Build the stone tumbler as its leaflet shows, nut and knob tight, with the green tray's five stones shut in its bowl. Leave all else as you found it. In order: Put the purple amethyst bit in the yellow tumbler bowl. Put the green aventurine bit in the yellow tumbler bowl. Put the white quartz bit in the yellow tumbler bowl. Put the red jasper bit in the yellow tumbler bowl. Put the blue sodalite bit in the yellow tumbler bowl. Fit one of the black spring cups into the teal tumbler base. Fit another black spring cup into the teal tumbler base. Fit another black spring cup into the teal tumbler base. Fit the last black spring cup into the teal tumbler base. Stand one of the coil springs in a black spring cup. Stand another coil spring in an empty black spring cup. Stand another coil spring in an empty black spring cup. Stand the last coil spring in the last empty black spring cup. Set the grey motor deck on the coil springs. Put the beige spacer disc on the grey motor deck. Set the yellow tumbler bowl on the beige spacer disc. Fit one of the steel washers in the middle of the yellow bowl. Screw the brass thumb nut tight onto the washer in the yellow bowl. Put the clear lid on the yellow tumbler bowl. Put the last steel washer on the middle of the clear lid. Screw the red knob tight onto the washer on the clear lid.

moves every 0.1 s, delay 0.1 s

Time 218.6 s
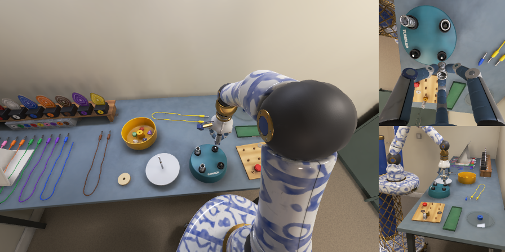C553 R532649343500600500524500597017t500484646i514509646m486508647e533537278 E519552

R500523501
R500525501
R500522500
R501517499t500507497i493496496m509493495
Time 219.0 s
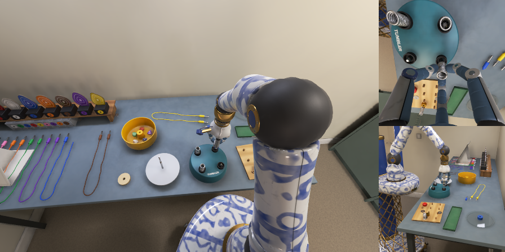C553 R532659344500600500523500597017t500484646i514509646m486508647e532540284 E519552

R500513499t500506498i494497497m508493496
R500510500t500504498i496498498m506495497
R500506500t500502499i499499500m502499499
Rt500500499i501500500m500501500
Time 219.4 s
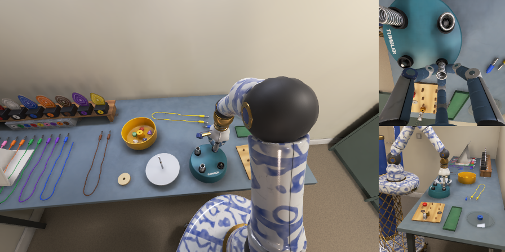C553 R532663343500600500524500597018t500483647i514508646m486508647e531542286 E519552

R500500500t500499500i501501500m499501500
Rt500498500i502501500m498501500
Rt500498500i502502500m498501500
Rt500494500i505503500m494503499
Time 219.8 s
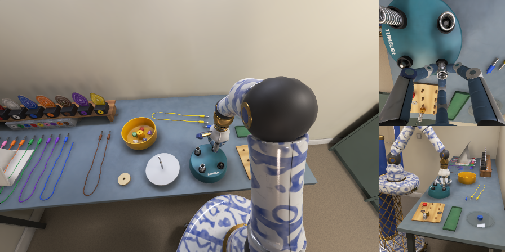C553 R532663343500600500524500597022t500481647i516510646m484509648e531542286 E519552

Rt500494500i505503500m494503499
hold
hold
hold
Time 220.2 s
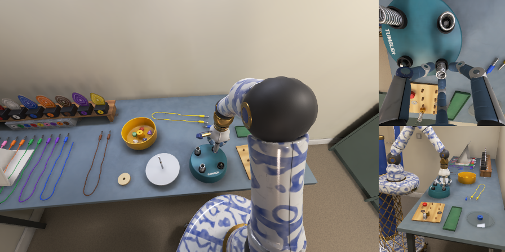C553 R532663343500600500524500597034t500475647i521513646m478512647e531542286 E519552

hold
R500490500
R502480500
R511476499500504500500
R524478499500507500500
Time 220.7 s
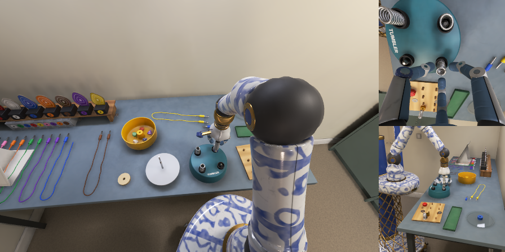C553 R533658344500600501524499597034t500475647i521513647m478512647e533539283 E519552

R539485499499508500500
R550493497499508500500
R556498498500507500500
R556500497500506500500
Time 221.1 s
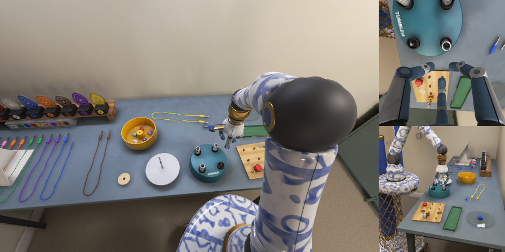C553 R550653343500600500535500594034t500475647i521513647m478512647e540538281 E519552

R555502497500506500500
R556504498500506499500
R556504498500505499500
R555505498500505500500
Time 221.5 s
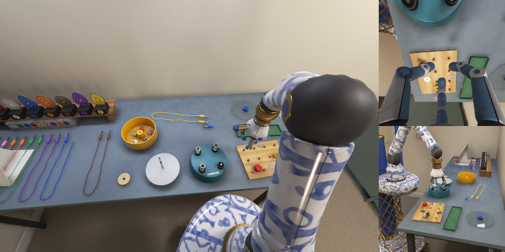C553 R573654341500600500543500590034t500475647i521513647m478512647e548540285 E519552

R555506497500505500500
R556507497500506499500
R555507498501506499500e521513515
R554508498501506499500
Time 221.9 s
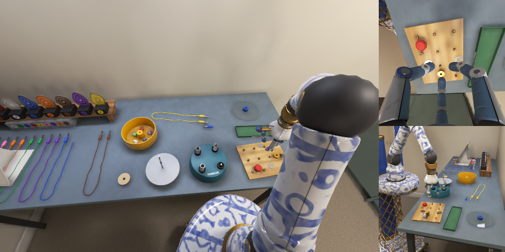C553 R597657340499600500550501587034t500475647i521513647m478512647e558545291 E519552

R553511498500507499500
R549512497500507500500
R536512498501507500500
R521510499501507499500
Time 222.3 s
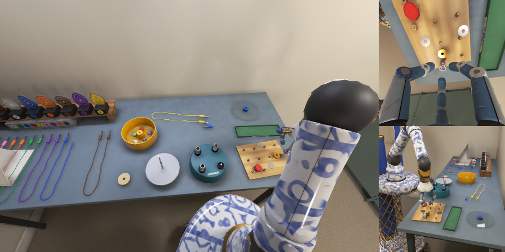C553 R618661339499600500558501581034t500475647i521513647m478512647e568552297 E519552

R509506500500504499500
hold
hold
hold
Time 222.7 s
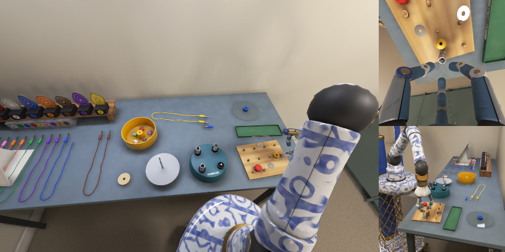C553 R622664339500600500562500578034t500475647i521513647m478512647e570554298 E519552

hold
hold
hold
R498510500500503500500
R497521501500506500500
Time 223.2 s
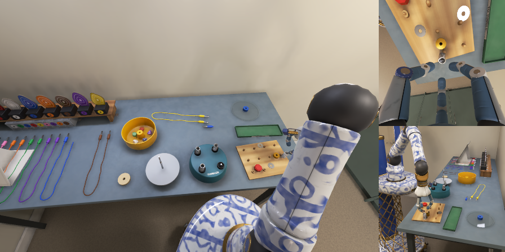C553 R622664339500600500563500578034t500475647i521513647m478512647e570554298 E519552

R497527502500506500500
R498526502500505500500
R499521500
R500514500
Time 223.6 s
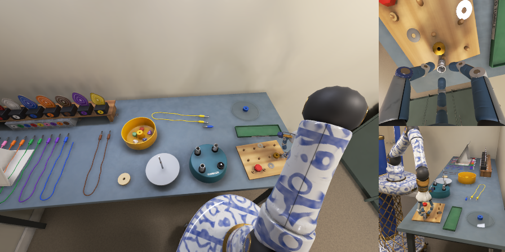C553 R621675340500600500569500573034t500475647i521513647m478512647e572559303 E519552

R500507500
hold
hold
Rt500503500i498498500m503499500
Rt500505500i496497500m504498500
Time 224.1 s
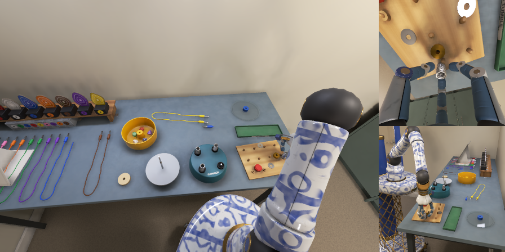C553 R621677340500600500569500573033t500475647i521512646m478512647e572560303 E519552

Rt500505500m504498500
Rt500505500i496498500m504497500
Rt500505500i496498500m504497500
Rt500505500i496498500m504497500
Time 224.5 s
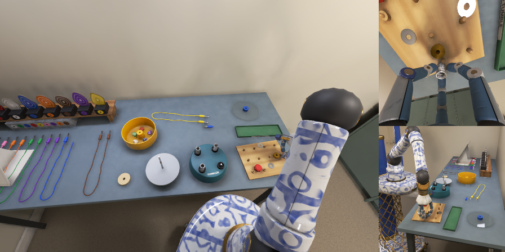C553 R621677340500600500569500573022t500482647i517510647m483510647e572560303 E519552

Rt500505500i496498500m505498500
Rt500501500i498499500m501500500
Rt500503498i496497497m505497497
Rt500506496i491495495m509495495
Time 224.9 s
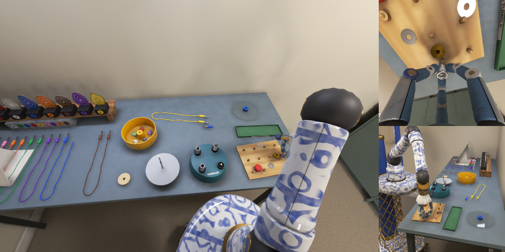C553 R621677340500600500569500573018t500484647i515509647m485509647e572560303 E519552

Rt500508496i490494494m510494494
hold
hold
R500490500i491496496m509495496
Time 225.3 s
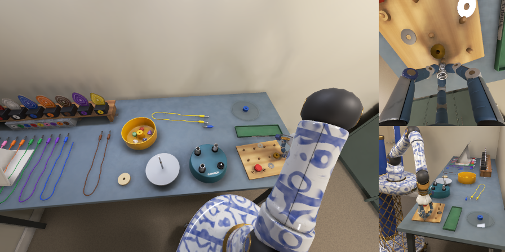C553 R621677340500600500569500573016t500485646i514508646m486508646e572560303 E519552

R498480499
R490470497
R481465495
R469466493
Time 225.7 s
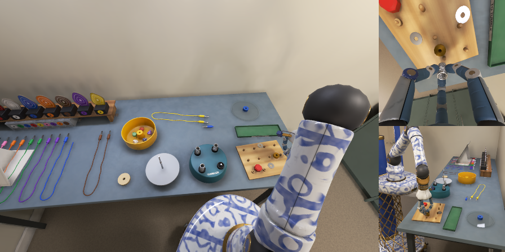C553 R617666339500600500569500573016t500485646i514508646m485508646e567553298 E519552

R458471491
R452477490
R449481489
R448484489
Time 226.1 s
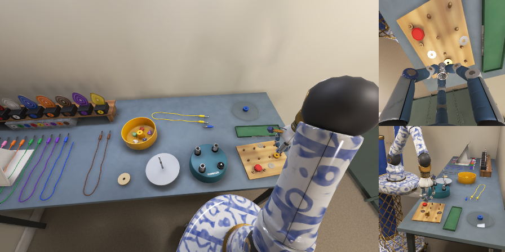C553 R598656335500600501569499573016t500485646i514508646m485508646e555542287 E519552

R448485489
R448487489
R448489489
R447490489499500500500
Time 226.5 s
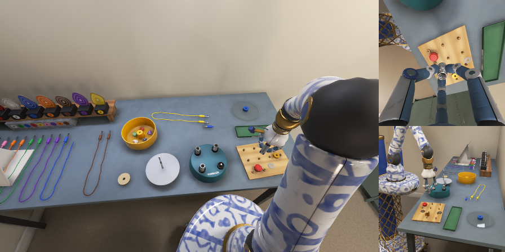C553 R576650330500600501569499573016t500485646i514508646m485508646e546535274 E519552

R447491489
R448493489
R448494489
R448496489
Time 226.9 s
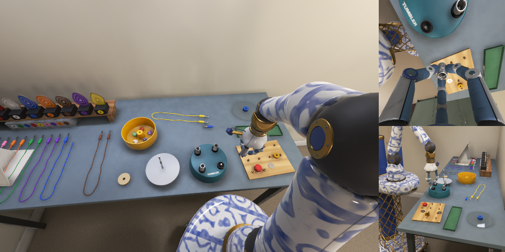C553 R553647326501600501569499573016t500485646i514508646m485508646e542531264 E519552

R451499489
R463502492
R476504495
R488504498
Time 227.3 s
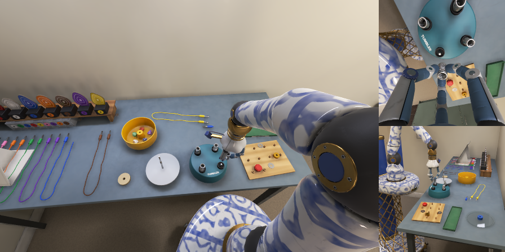C553 R537647322500600501569499573016t500485646i514508646m485508646e540531261 E519552

hold
hold
Ri491495496m510495495
R500500500
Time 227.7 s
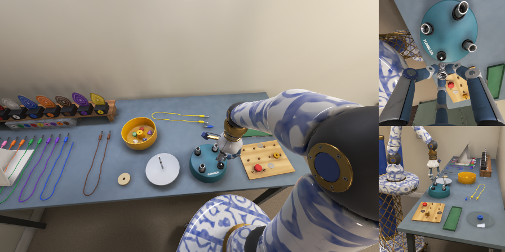C553 R536648322500600500569500573016t500485646i514508646m485508646e540531261 E519552

hold
hold
R499507500
R499515500
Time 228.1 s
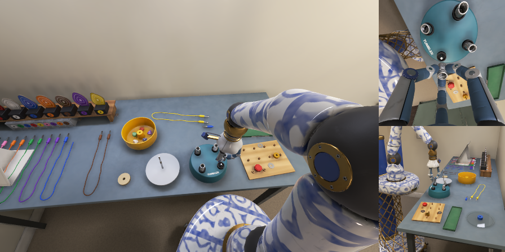C553 R536649322500600500569500573016t500485646i514508646m485508646e539531262 E519552

R499523500e489505517
R500526500e487507520
R500522500500500500500
R500516500
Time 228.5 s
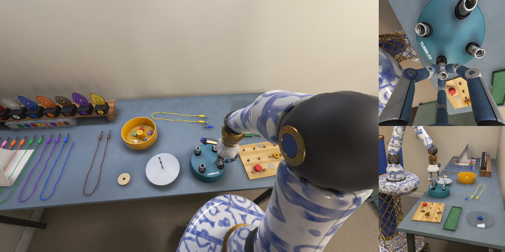C553 R536659322500600500569500573016t500485646i514508646m485508646e535533269 E519552

R500512500
R500511500t500505498i493496496m508496496
R500507500t500502499i498499499m503499499
Rt500499500i501500500m499500500
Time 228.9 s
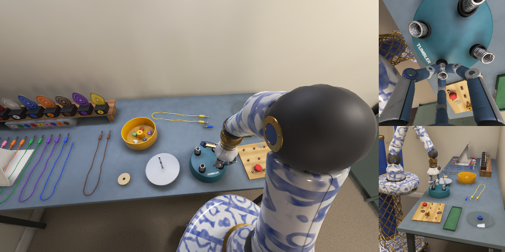C553 R536664322500600500569500573017t500485646i515508646m485508646e534535273 E519552

Rt500499500i501501500m499501500
Rt500498500i501501500m498501500
Rt500498500i502501500m498501500
Rt500494500i505503500m495503500
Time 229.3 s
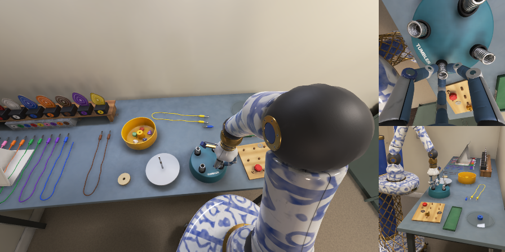C553 R536663322500600500569500573021t500483646i516509647m483510647e534535273 E519552

Rt500493500i505503500m495503500
Rt500494500
hold
hold
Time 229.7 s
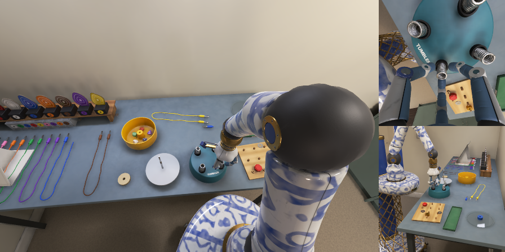C553 R536663322500600500569500573033t500476646i521512647m478512647e534535273 E519552

hold
R500490500
R499479500
R493470500
R483467500t500502500i498499500m503499500
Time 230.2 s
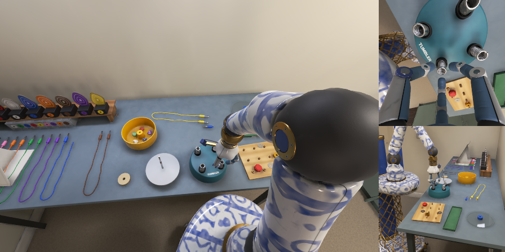C553 R534656322500600500569500573034t500475646i521512647m478512647e536533267 E519552

R468469501i497498499m503498499
R456474502t500505498i493496497m507496497
R449480503t500500501i500499500m500499500
R447484503t500502499i497498499m503498499
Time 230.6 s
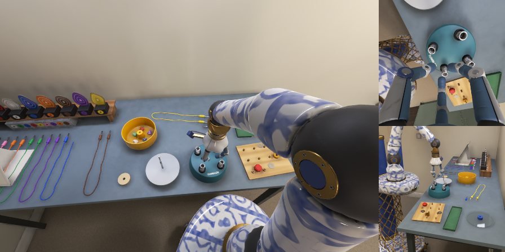C553 R518645323500600500569500573024t500479646i517510645m483510645e535531261 E519552

R445487502t500500501i501501502m499501502
R446489502t500502500i498499500m502499500
R445491503t500505499i495497498m505497498
R444492503t500500501i501501500m499500500
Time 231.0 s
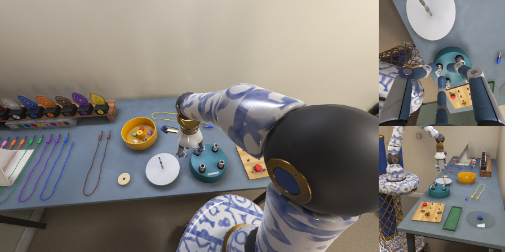C553 R494640325500600500569500573022t500480646i516509646m484509646e528533264 E519552

R445495502i502501501m498501501
R449497502t500497501
R462501502i502501501
R476504502
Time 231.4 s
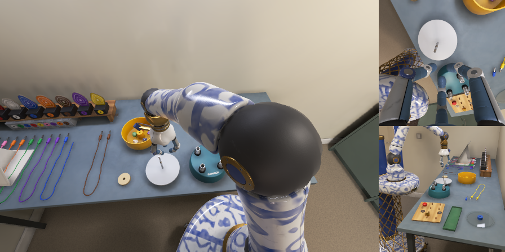C553 R474638326500600500569500573025t500479647i518510646m482510646e518537269 E519552

R488503501
R496501500
hold
hold
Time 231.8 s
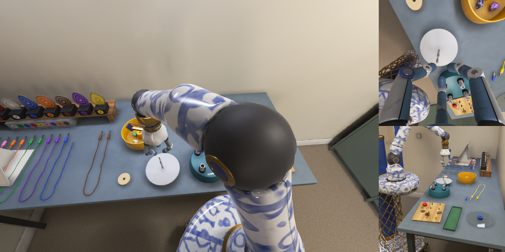C553 R470639326500600500569500573026t500479647i518510646m482510647e516538270 E519552

hold
hold
hold
R499507497
R497516494e492503499
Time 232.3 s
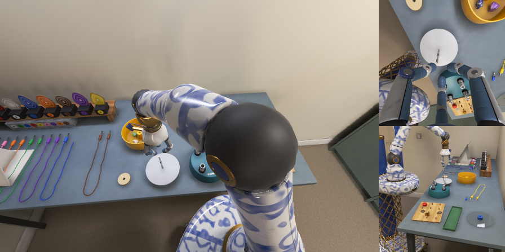C553 R470640325500600500569500573026t500479647i518510646m482510647e516538270 E519552

R497526494
R497533495
R499537498
R500536499
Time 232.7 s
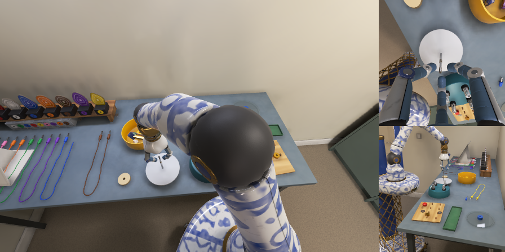C553 R469653323500600500569500573026t500479647i518510646m482510647e510542272 E519552

R500530500
R500521500
R500515500
R500511500
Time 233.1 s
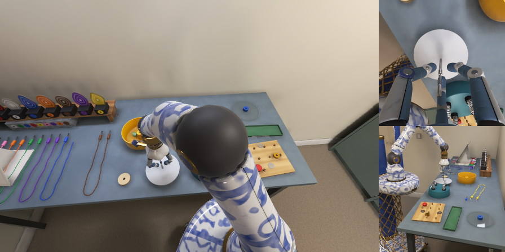C553 R469664323500600500569500573026t500479647i518510646m482510647e506546276 E519552

R500505500
hold
hold
R500500500t500503500i498499500m502499500
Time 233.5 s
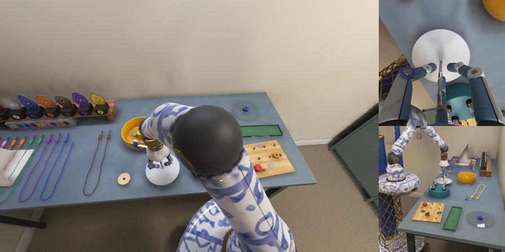C553 R469665323500600500569500573026t500479647i518510646m482510647e506546276 E519552

Rt500505500i496498500m504498500
Rt500505500
Rt500505500i496498500m505498500
Rt500505500i496497500m505498500
Rt500505500i496497500m504498500
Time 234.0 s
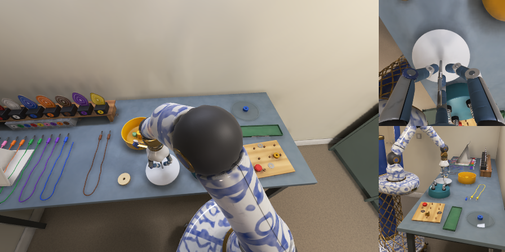C553 R469665323500600500569500573014t500486647i514508647m487508647e506546276 E519552

Rt500505500i496497500m505497500
Rt500501500i495498500m504497500
Ri495498500m505497500
Ri495498500m501499500
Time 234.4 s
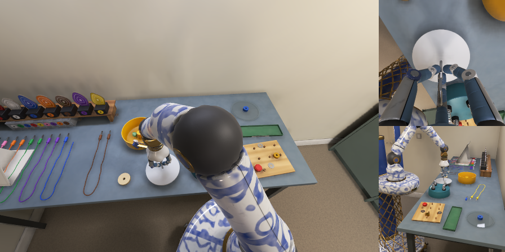C553 R469665323500600500569500573006t500487647i509505647m491506647e506546276 E519552

Ri495497500
Rt500505498i496497498m506496497
Rt500511495i490494493m513492492
Rt500513494i488493491m516491490
hold
Rm514491491
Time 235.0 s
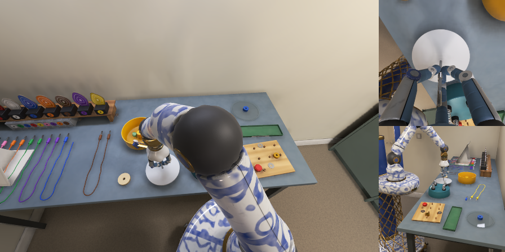C553 R469665323500600500569500573002t500489647i505504646m493505647e506546276 E519552

Rt500511494m513490491
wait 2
R500491500
R501480500
R504465500500499500500t500512493i488492491m514489490
R508452500500498500500t500513493i487491490m516488489
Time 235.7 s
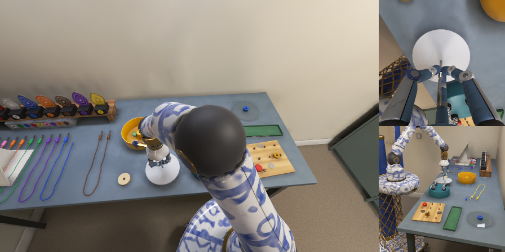C553 R469660323500600500569500573002t500489647i505504646m493505647e509543274 E519552

R516448502500498500500t500515491i485490488m517487487
R526450503500497500500t500516491i484490488m518487486
R535457505500497500500
R543464506499497499500
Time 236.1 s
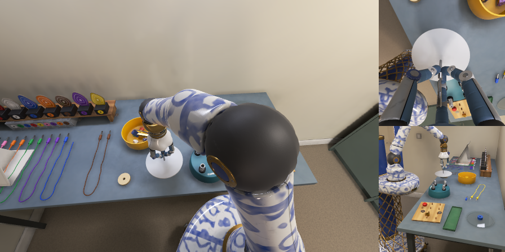C553 R477641324499600501566500575001t500489647i505503646m493505647e521535266 E519552

R548473507499497499500
R552481507500496499500
R554489507500496499500
R554494507500497500500
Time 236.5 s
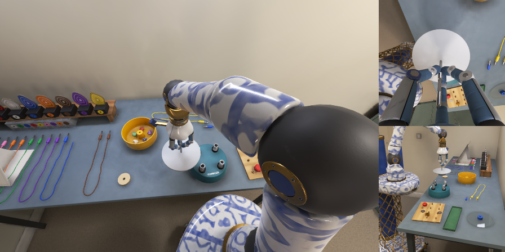C553 R498631327500600500562500579001t500489647i505503646m493505647e532532261 E519552

R553499508500496500500
R549503507500496499500
R537505505500496499500
R523506503500496499500i485490489m517486487
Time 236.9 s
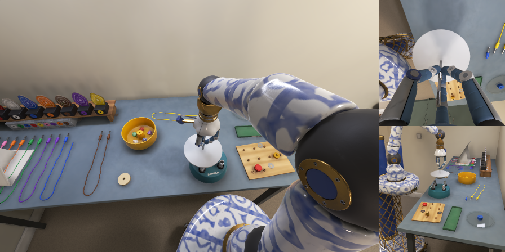C553 R519632330499600500558500582001t500489647i505503646m493505647e537531260 E519552

R511503501
R504500500
R501498500
hold
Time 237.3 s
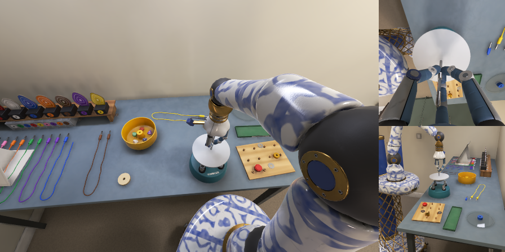C553 R523634331500600500555500583001t500489647i505503646m493505647e538531261 E519552

hold
hold
hold
R500506501498500501500
